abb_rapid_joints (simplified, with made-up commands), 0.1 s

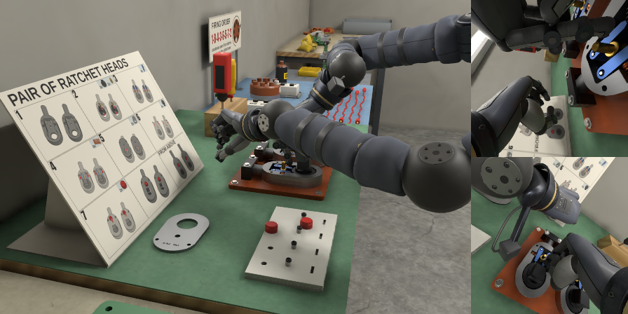R joints 70 46 -79 124 39 -90 95, 503 -141 51, 4 14 -99, 96 -29 0, 0, tips 21 44 81, 17 47 124, 6 44 74, -10 41 66, -22 38 59. L joints 66 5 -74 68 62 -26 -46, 663 -171 60, 68 -25 -69, 10 96 -26, 5, tips 18 -33 106, 18 -62 108, 7 -44 74, -10 -40 66, -22 -39 59. Torso joints 680. Base. Camera 681 778 422, -6 -93 -37, -100 6 0
T_ROB_R: MoveAbsJ [70.2,45.8,-79.3,124.4,39.2,-89.5,95.2], v10, fine, tool0;
T_ROB_R: g_MoveTo 0.0;
T_ROB_R: Set_thumb [20.9,44.3,80.8];
T_ROB_R: Set_index [17.5,47.4,124.4];
T_ROB_R: Set_middle [6.0,43.6,74.3];
T_ROB_R: Set_ring [-9.7,40.5,66.2];
T_ROB_R: Set_little [-22.2,38.5,59.3];
T_ROB_L: MoveAbsJ [66.3,5.1,-74.3,67.6,61.9,-25.9,-46.3], v10, fine, tool0;
T_ROB_L: g_MoveTo 4.6;
T_ROB_L: Set_thumb [18.0,-33.1,106.4];
T_ROB_L: Set_index [17.8,-61.7,108.3];
T_ROB_L: Set_middle [6.7,-43.7,73.9];
T_ROB_L: Set_ring [-9.6,-40.4,66.0];
T_ROB_L: Set_little [-21.7,-39.4,59.1];
Set_torso [680.3];
Set_base [0.0,0.0,0.0];

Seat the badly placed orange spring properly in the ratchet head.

T_ROB_R: MoveAbsJ [69.8,45.7,-79.6,124.2,38.6,-89.1,95.3], v30, fine, tool0;
T_ROB_R: Set_thumb [20.8,44.4,80.8];
T_ROB_R: Set_index [17.3,48.4,124.7];
T_ROB_R: Set_middle [5.8,43.9,74.5];
T_ROB_R: Set_ring [-9.8,39.9,66.9];
T_ROB_R: Set_little [-22.2,38.5,59.2];
T_ROB_L: MoveAbsJ [66.3,5.1,-74.3,67.6,62.0,-25.9,-46.4], v10, fine, tool0;
T_ROB_L: g_MoveTo 4.9;
T_ROB_L: Set_thumb [17.9,-32.2,106.6];
T_ROB_L: Set_index [17.7,-61.7,108.3];
T_ROB_L: Set_middle [6.7,-43.7,74.1];
T_ROB_L: Set_ring [-9.6,-40.4,66.1];
T_ROB_L: Set_little [-21.5,-39.1,59.0];
